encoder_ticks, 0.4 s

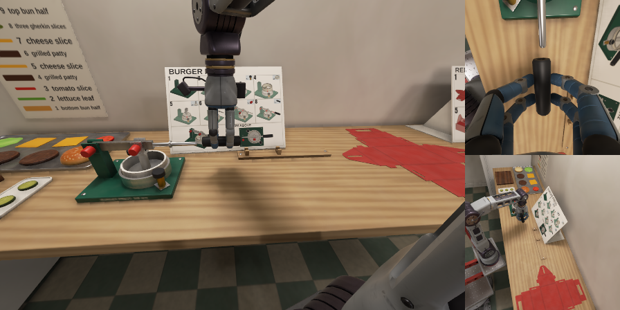R joints -8 -6 108 0 78 25, 688 51 113, 1 1 -100, 95 -30 0, 19, tips 18 -18 145, 18 18 146, -18 18 146, -18 -17 146. Torso joints 176. Base. Head -21 31. Camera 333 158 291, 80 -31 -51, -36 -93 0
1962,1979,3276,2052,2932,2333,19,18,-18,145,18,18,146,-18,18,146,-18,-17,146,176,0,0,2048,1811,2400

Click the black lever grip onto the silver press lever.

1957,1980,3280,2052,2921,2339,5,18,6,134,18,-17,126,-18,-17,126,-18,18,125,176,0,0,2048,1811,2400
